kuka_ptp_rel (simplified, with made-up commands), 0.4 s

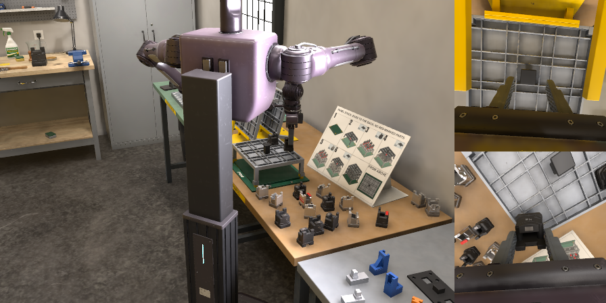R joints 93 30 -115 113 -67 -7 -121, 380 -98 184, -1 0 -100, 93 38 -1, 43. L joints 74 62 -118 77 13 20 79, 630 304 184, 66 -57 -49, 65 76 0, 50. Torso joints 925. Base. Camera -1256 -723 906, 79 45 -41, 49 -87 -2

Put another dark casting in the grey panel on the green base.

R: PTP_REL {A1 2.05, A2 -17.06, A3 1.88, A4 -14.84, A5 -0.23, A6 7.97, A7 -9.26}
R: GRIP(31.9)
L: PTP_REL {A1 -0.16, A2 -0.17, A3 0.01, A4 -0.18, A5 0.12, A6 -0.02, A7 0.03}
SET_torso({t1 1.1})
